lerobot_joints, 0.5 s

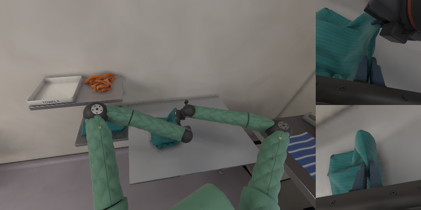R joints 107 46 -101 116 -111 66 79, 806 -127 133, 58 15 -80, 1 -98 -18, 8. L joints 119 16 -111 123 55 -75 -57, 683 -122 132, 77 -10 -64, 2 -98 18, 7. Torso joints 489. Base. Camera 33 123 966, 73 -9 -67, -10 -99 2
{"right_j1.pos": 107.1, "right_j2.pos": 46.0, "right_j3.pos": -100.8, "right_j4.pos": 115.8, "right_j5.pos": -111.0, "right_j6.pos": 66.0, "right_j7.pos": 79.0, "right_grip.pos": 7, "left_j1.pos": 119.0, "left_j2.pos": 16.4, "left_j3.pos": -111.0, "left_j4.pos": 123.2, "left_j5.pos": 54.7, "left_j6.pos": -75.3, "left_j7.pos": -57.3, "left_grip.pos": 7, "t1.pos": 489.3, "forward.pos": 0.0, "left.pos": 0.0, "turn_left.pos": 0.0}

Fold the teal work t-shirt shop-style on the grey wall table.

{"right_j1.pos": 103.5, "right_j2.pos": 52.3, "right_j3.pos": -103.5, "right_j4.pos": 116.9, "right_j5.pos": -115.0, "right_j6.pos": 61.8, "right_j7.pos": 75.4, "right_grip.pos": 4, "left_j1.pos": 113.7, "left_j2.pos": 7.8, "left_j3.pos": -112.4, "left_j4.pos": 117.7, "left_j5.pos": 50.8, "left_j6.pos": -76.7, "left_j7.pos": -52.9, "left_grip.pos": 5, "t1.pos": 490.4, "forward.pos": 0.0, "left.pos": 0.0, "turn_left.pos": 0.0}
